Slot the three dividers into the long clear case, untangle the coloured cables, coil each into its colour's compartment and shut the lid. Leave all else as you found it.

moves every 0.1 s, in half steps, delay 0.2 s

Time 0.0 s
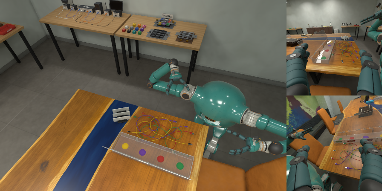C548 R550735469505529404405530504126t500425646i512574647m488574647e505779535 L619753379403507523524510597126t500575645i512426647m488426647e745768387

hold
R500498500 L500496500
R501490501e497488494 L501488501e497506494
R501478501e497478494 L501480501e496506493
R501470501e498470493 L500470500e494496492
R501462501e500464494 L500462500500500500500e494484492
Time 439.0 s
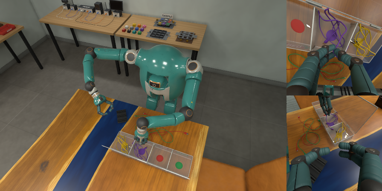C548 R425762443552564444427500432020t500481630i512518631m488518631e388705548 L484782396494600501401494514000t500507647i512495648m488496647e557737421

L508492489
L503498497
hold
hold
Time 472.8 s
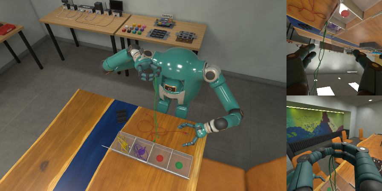C548 R504638400539500408408500461000t500492630i512502631m488503630e432687482 L549750389415553500509514401097t500558646i512443647m488443647e646758431

hold
hold
hold
hold
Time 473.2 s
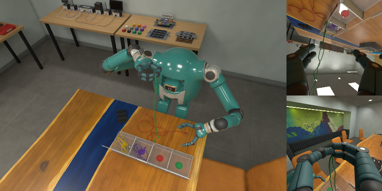C548 R504638400539500408408500461000t500492630i512502631m488503630e432687482 L549750389415553500509514401097t500558646i512443647m488443647e646758431

hold
hold
hold
R500486494497500500500 L497492500514494505500
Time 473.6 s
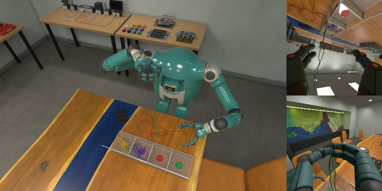C548 R504638400539500408408500461000t500492630i512502631m488503630e432687482 L549750389415553500509514401097t500558646i512443647m488443647e646758431

R498472487496500499500 L497484500531488511500
R496464485494500497500 L496476499547480518500
R496462485494500497500 L493470499560474522500
R496460485494500497500 L492468500564472523500
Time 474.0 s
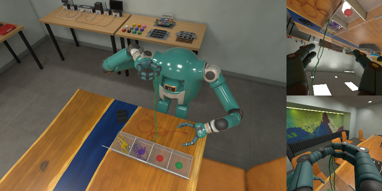C548 R503634398539498408408500461000t500492630i512502631m488503630e433685480 L548747389412548502514530406097t500558646i512443647m488443647e645759432

R497458483494500497500 L490466502565472524500
R497460483494500497500 L487468502568474524500
R496460485494502497500 L484468499570478523500e485522510
R494460483494502497500 L483470497570482520500e480518503
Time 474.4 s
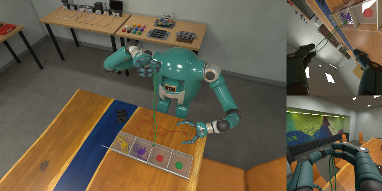C548 R502625394540493408408500460000t500492630i512502631m488503630e437682477 L546740389405530502522574436097t500558646i512443647m488443647e643763434

R495460482494500497500 L477472498571488519500e479512499
R497460483494500497500 L475474498574490519500e480508497
R496458485491500497500 L475474498574490519500e480510500
R494462483494500497500 L472478498574492516500e480510500
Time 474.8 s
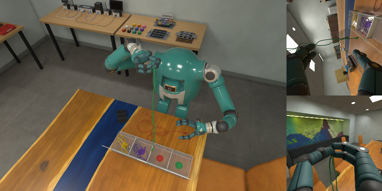C548 R501616391539488409408500461000t500492630i512502631m488503630e441678475 L541733389401514503514598486097t500558646i512443647m488443647e639766434

R496462485494500497500 L469480498572494514500e483508497
R497472489 L475484498561496512500e486504495
R497486492 L480490497550498506500e494496492
R499486499496500499500 L479486502541502504500e539450474
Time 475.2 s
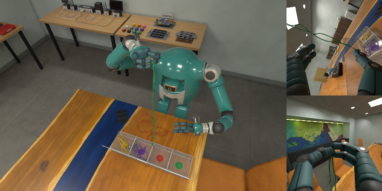C548 R500607387539484409408500461000t500492630i512502631m488503630e444675473 L535728388400502501502591541097t500558646i512443647m488443647e635767434

R500490500 L475484503545504505500e584388453
R500496497 L470488499562502505500e580360446
R500500497 L469490495571500505500e543378453
L467492493568500505500e514410463
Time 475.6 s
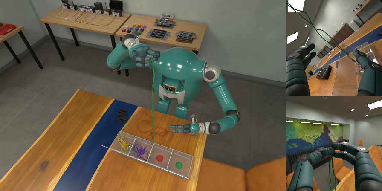C548 R500605387539482410408500461000t500492630i512502631m488503630e445674472 L529725388400497503500571571097t500558646i512443647m488443647e648747425

L474492495557500505500e498442473
L483492497537500502500e496468485
L492498500518502501500e497486492
L499496501507500501500
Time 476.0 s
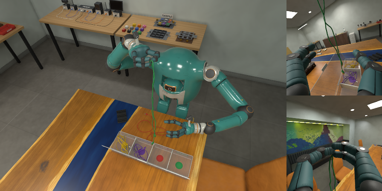C548 R500605386539482410408500461000t500492630i512502631m488503630e445674472 L523723387400493500498531595097t500558646i512443647m488443647e649733419

hold
hold
hold
hold
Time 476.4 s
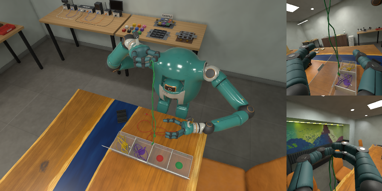C548 R500605386539482410408500461000t500492630i512502631m488503630e445674472 L523722387400493500498526597097t500558646i512443647m488443647e649732418

hold
hold
hold
L480500497
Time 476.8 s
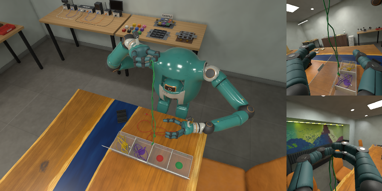C548 R500605386539482410408500461000t500492630i512502631m488503630e445674472 L523722387400493500498526597097t500558646i512443647m488443647e649732418

L460498495e469490478
L449496492e459482471
L445496494e456480471
L446496495500500500500e454482472
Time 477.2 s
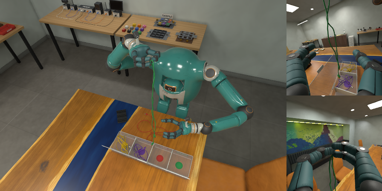C548 R500605386539482410408500461000t500492630i512502631m488503630e445674472 L517722386400493500498526596097t500558646i512443647m488443647e643731414

L448494497e456484477
L449496498e456488479
L453496499e459488482
L462500499e466490486
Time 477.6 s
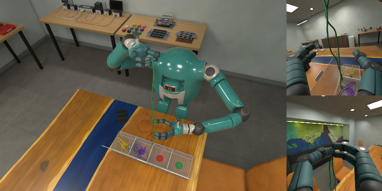C548 R500605386539482410408500461000t500492630i512502631m488503630e445674472 L505721385400493500498526596097t500558646i512443647m488443647e633727409

L470498499497500500500e474490489
R500504500 L484498499477498500500
R501508499 L496500501456496499500
R501506499 L501498501445496499500
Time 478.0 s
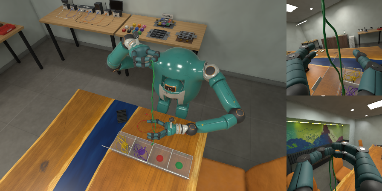C548 R500605386539482410408500461000t500492630i512502631m488503630e445675472 L497721385400493501498529596097t500558646i512443647m488443647e627726407

R500508497503500500500 L500500500442496499500
R499510499506500503500 L500502500442496499500
R499508499510500504500 L500500500441496501500
R501506499511498505500 L500500500438496501500
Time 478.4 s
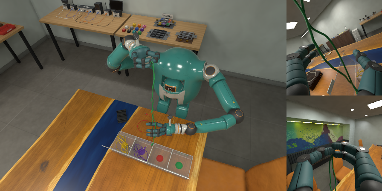C548 R500607386539483409408500461000t500492630i512502631m488503630e445675472 L497721385400493500496565575097t500558646i512443647m488443647e627728407

R501506499511498505500 L500500500434494500500
R500510497511498505500 L500500500431494500500
R499514499511498505500 L500500500428496500500
R501520499511498505500 L501500499422494500500
